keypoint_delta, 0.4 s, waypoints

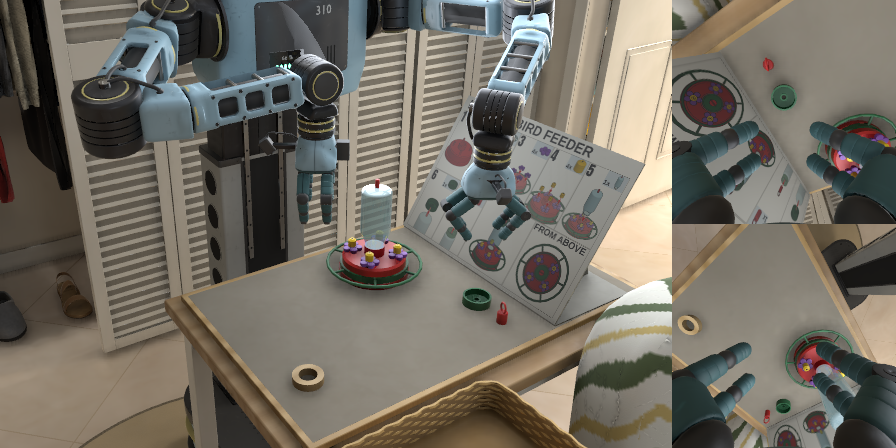R -24 525 1053, 1 100 1, 4 -1 100, 62, tips 19 -39 122, 19 39 122, -19 39 122, -19 -39 122. L 256 572 1057, 0 100 1, -100 0 -9, 45, tips 19 31 115, 19 -31 115, -19 -31 115, -19 31 115. Base. Camera 711, 1 46 89, 100 -1 0

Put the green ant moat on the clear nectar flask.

R454572465501500493499500503t500499500i500500500m500500500r500499500 L500586485496500510504500486t500501500i500500500m500500500r500500500 B500500500
